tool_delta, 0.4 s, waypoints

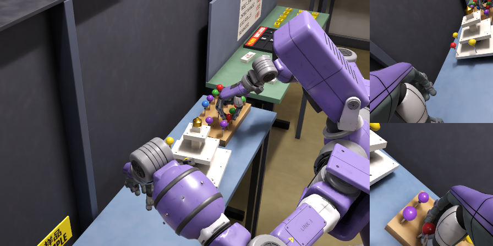R 170 891 1387, 0 100 0, -96 0 29, 18, tips 15 29 124, 24 62 126, 6 62 126, -10 41 60. L -84 764 825, 0 100 0, 40 0 -91, 42, tips 15 -18 124, 24 -75 126, 6 -75 126, -10 -41 66. Camera 980, 1 55 83, 100 -2 0

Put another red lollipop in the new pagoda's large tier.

R530487441500500491485t501509498i499494498m500496498r500501497 L500500500500500500501t500500500i500500500m500500500r500500500
